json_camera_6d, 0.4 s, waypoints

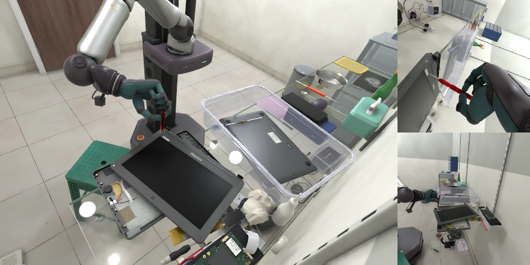R -91 -38 585, 62 77 -14, 68 -45 58, 0, tips 18 36 107, 19 55 108, 6 45 63, -10 43 56, -22 42 51. Camera 503, 12 -71 -70
{"arm": {"position": [-0.091, -0.038, 0.585], "rotation": [-0.385, 0.451, 0.805, 0.683, -0.447, 0.577], "gripper": 0.000, "thumb": [0.018, 0.036, 0.107], "index": [0.019, 0.055, 0.108], "middle": [0.006, 0.045, 0.063], "ring": [-0.010, 0.043, 0.056], "little": [-0.022, 0.042, 0.051]}}

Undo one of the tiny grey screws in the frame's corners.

{"arm": {"position": [-0.091, -0.015, 0.566], "rotation": [-0.298, 0.358, 0.885, 0.891, -0.228, 0.392], "gripper": 0.000, "thumb": [0.020, 0.048, 0.100], "index": [0.021, 0.043, 0.100], "middle": [0.006, 0.045, 0.063], "ring": [-0.010, 0.043, 0.057], "little": [-0.022, 0.041, 0.052]}}
